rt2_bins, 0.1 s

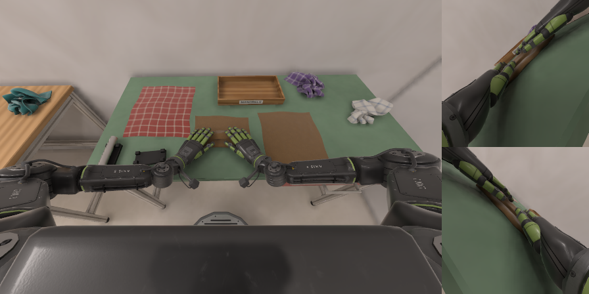R 421 -71 819, 42 24 -88, 76 44 48, 29, tips 56 104 74, 27 144 96, 4 154 102, -18 144 98, -40 123 85. L 417 82 817, 41 -23 -88, -76 44 -48, 30, tips 55 -104 75, 26 -144 95, 4 -154 102, -18 -145 98, -40 -122 85. Base. Head 0 58. Camera 90 0 1388, 53 0 -85, 0 -100 0

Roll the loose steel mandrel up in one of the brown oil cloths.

0 124 128 128 128 128 128 185 128 128 128 128 128 128 128 128 128 128 128 128 128 128 128 124 128 128 128 128 128 181 128 128 128 128 128 128 128 128 128 128 128 128 128 128 128 128 128 128 128 128
